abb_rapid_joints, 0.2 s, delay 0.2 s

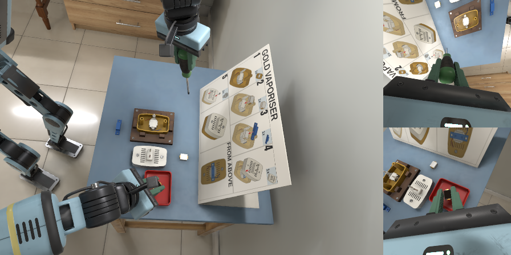R joints 94 32 -81 78 -94 39 -22, 646 -81 62, 36 60 -71, 86 -51 0, 19. L joints 124 28 -82 86 82 -104 136, 585 174 277, 16 15 -98, -97 18 -14, 29. Torso joints 398. Camera 689 -266 758, -3 49 -87, 91 38 18
T_ROB_R: MoveAbsJ [93.6,32.0,-81.2,78.0,-93.8,39.1,-21.8], vmax, fine, tool0;
T_ROB_R: g_MoveTo 18.9;
T_ROB_L: MoveAbsJ [123.7,28.5,-81.8,86.5,81.9,-103.6,136.1], vmax, fine, tool0;
T_ROB_L: g_MoveTo 28.8;
Set_torso [398.0];

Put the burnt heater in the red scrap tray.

T_ROB_R: MoveAbsJ [91.8,30.5,-81.1,75.1,-93.4,37.7,-24.2], vmax, fine, tool0;
T_ROB_R: g_MoveTo 13.6;
T_ROB_L: g_MoveTo 0.4;
